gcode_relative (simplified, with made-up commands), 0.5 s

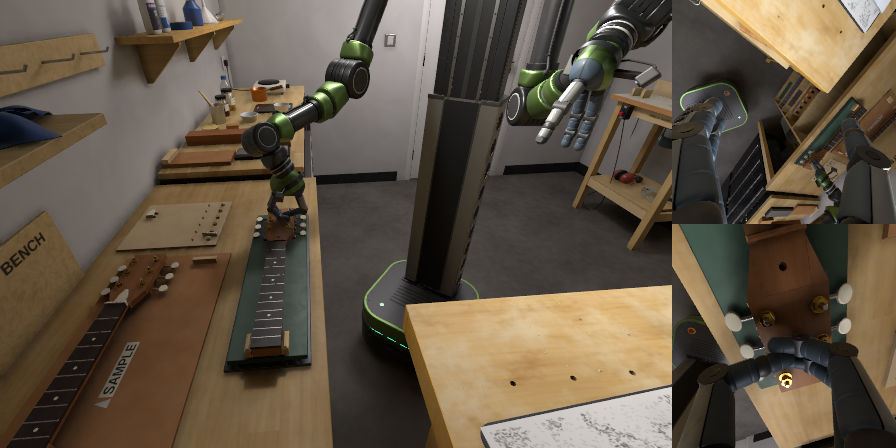R 593 -240 53, 8 -12 -99, 52 -84 14, 0, tips 0 1 122, 12 -6 126, -12 5 133. L 441 323 349, 27 -9 -96, 91 -31 29, 126, tips 0 75 145, 12 -74 147, -12 -74 147. Base. Camera 1137 335 557, -67 -49 -56, -58 81 -2

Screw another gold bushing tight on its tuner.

T1 G91 G1 X-4.3 Y4.4 Z-2.9 A0.0 B0.1 C0.6 S18.8
T1 M100 (thumb) 0.0 -15.1 1.1
T1 M100 (index) 0.0 15.1 1.0
T1 M100 (middle) 0.0 15.5 0.6
T2 G91 G1 X-0.2 Y0.5 Z-0.1
